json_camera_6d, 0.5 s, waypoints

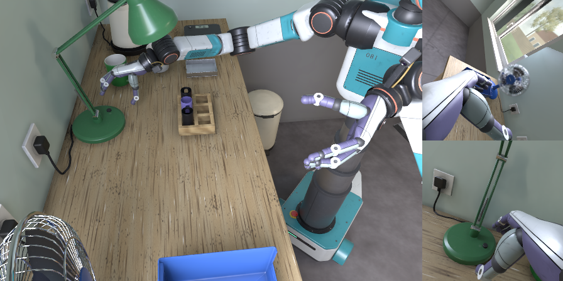R -306 -145 1022, -34 85 40, -94 -27 -23, 86, tips 15 -3 122, 21 97 121, 4 99 123, -12 98 120, -28 97 101. L 174 -20 543, -100 -1 10, 5 -93 37, 93, tips 15 10 122, 21 -103 119, 4 -105 123, -13 -106 119, -28 -101 98. Camera 725, 0 -68 -73
{"right": {"position": [-0.306, -0.145, 1.022], "rotation": [0.086, 0.453, -0.887, -0.936, -0.270, -0.228], "gripper": 0.086, "thumb": [0.015, -0.003, 0.122], "index": [0.021, 0.097, 0.121], "middle": [0.004, 0.099, 0.123], "ring": [-0.012, 0.098, 0.120], "little": [-0.028, 0.097, 0.101]}, "left": {"position": [0.174, -0.020, 0.543], "rotation": [-0.085, -0.373, -0.924, 0.046, -0.928, 0.370], "gripper": 0.093, "thumb": [0.015, 0.010, 0.122], "index": [0.021, -0.103, 0.119], "middle": [0.004, -0.105, 0.123], "ring": [-0.013, -0.106, 0.119], "little": [-0.028, -0.101, 0.098]}}

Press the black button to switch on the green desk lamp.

{"right": {"position": [-0.306, -0.145, 1.022], "rotation": [0.087, 0.453, -0.887, -0.936, -0.269, -0.229], "gripper": 0.078, "thumb": [0.057, 0.030, 0.118], "index": [0.023, 0.119, 0.111], "middle": [0.004, 0.113, 0.121], "ring": [-0.014, 0.107, 0.117], "little": [-0.029, 0.100, 0.100]}, "left": {"position": [0.175, -0.020, 0.543], "rotation": [-0.085, -0.373, -0.924, 0.046, -0.928, 0.370], "gripper": 0.093, "thumb": [0.015, 0.010, 0.122], "index": [0.021, -0.103, 0.119], "middle": [0.004, -0.105, 0.123], "ring": [-0.013, -0.106, 0.119], "little": [-0.028, -0.101, 0.098]}}
